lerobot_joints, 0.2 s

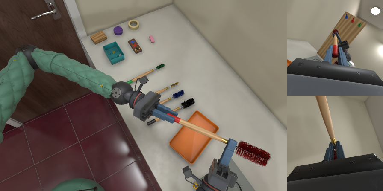R joints 35 16 -26 117 -156 20 -90, 817 -6 406, 68 57 45, -49 -10 87, 10. L joints 53 63 -54 127 -44 0 -33, 715 150 365, 53 -83 19, -81 -43 41, 17. Torso joints 587. Camera 529 38 927, 22 36 -91, 89 -45 4
{"right_j1.pos": 35.1, "right_j2.pos": 16.2, "right_j3.pos": -26.3, "right_j4.pos": 116.6, "right_j5.pos": -156.5, "right_j6.pos": 19.7, "right_j7.pos": -90.2, "right_grip.pos": 9, "left_j1.pos": 53.1, "left_j2.pos": 63.3, "left_j3.pos": -53.7, "left_j4.pos": 126.7, "left_j5.pos": -43.7, "left_j6.pos": 0.2, "left_j7.pos": -33.5, "left_grip.pos": 15, "t1.pos": 586.5}

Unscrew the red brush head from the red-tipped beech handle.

{"right_j1.pos": 34.9, "right_j2.pos": 17.1, "right_j3.pos": -29.2, "right_j4.pos": 110.7, "right_j5.pos": -151.5, "right_j6.pos": -3.7, "right_j7.pos": -96.0, "right_grip.pos": 0, "left_j1.pos": 51.2, "left_j2.pos": 62.3, "left_j3.pos": -51.8, "left_j4.pos": 126.6, "left_j5.pos": -29.6, "left_j6.pos": -0.1, "left_j7.pos": -19.6, "left_grip.pos": 0, "t1.pos": 586.7}
